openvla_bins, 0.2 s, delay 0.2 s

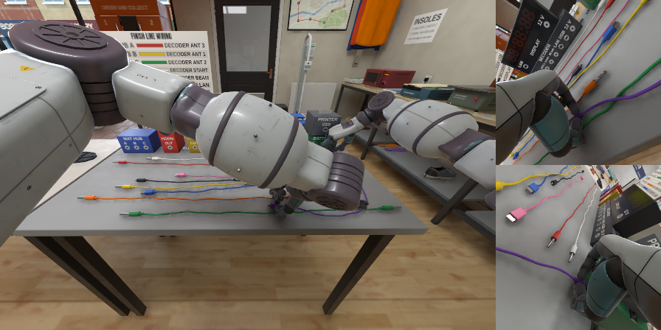R 390 -67 778, -1 63 78, -100 -4 2, 0, tips 24 43 133, 27 72 135, 8 56 80. L 86 131 517, -38 75 54, 8 61 -79, 0, tips 24 -44 133, 27 -72 135, 9 -56 79. Base. Head 0 33. Camera 395, 0 -84 -55

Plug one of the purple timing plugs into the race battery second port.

128 127 130 128 128 128 0 128 129 127 128 126 127 128 128 128 128 128 128 128 128 128 0 128 128 128 128 128 128 128 128 128 128 128 128 128 128
